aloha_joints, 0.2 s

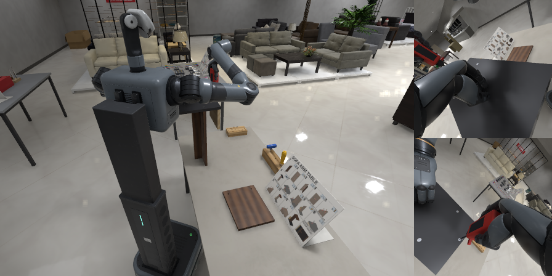R joints 50 59 -27 112 76 -81 7, 588 -163 1364, 1 -4 -100, 71 71 -2, 36, tips 16 23 123, 26 73 124, 6 77 125, -14 68 121. L joints 40 51 -42 122 86 -65 -26, 465 18 1219, 1 -11 -99, -1 99 -11, 10, tips 17 -33 124, 25 -60 125, 6 -60 125, -14 -60 121. Torso joints 923. Base. Camera -708 -572 1799, 78 28 -56, 33 -94 -1
[0.699, 0.890, -0.733, 2.122, 1.493, -1.126, -0.457, 0.11, 0.017, -0.033, 0.124, 0.025, -0.060, 0.125, 0.006, -0.060, 0.125, -0.014, -0.060, 0.121, 0.865, 1.026, -0.465, 1.953, 1.330, -1.414, 0.115, 0.37, 0.016, 0.023, 0.123, 0.026, 0.073, 0.124, 0.006, 0.077, 0.125, -0.014, 0.068, 0.121, 0.923, 0.000, 0.000, 0.000]

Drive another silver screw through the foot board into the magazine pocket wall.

[0.686, 0.877, -0.749, 2.098, 1.491, -1.114, -0.477, 0.14, 0.019, -0.029, 0.125, 0.024, -0.060, 0.125, 0.006, -0.060, 0.125, -0.014, -0.061, 0.121, 0.855, 1.022, -0.480, 1.944, 1.305, -1.403, 0.141, 0.21, 0.031, 0.069, 0.101, 0.024, 0.046, 0.115, 0.005, 0.054, 0.117, -0.015, 0.068, 0.121, 0.921, 0.000, 0.000, 0.000]
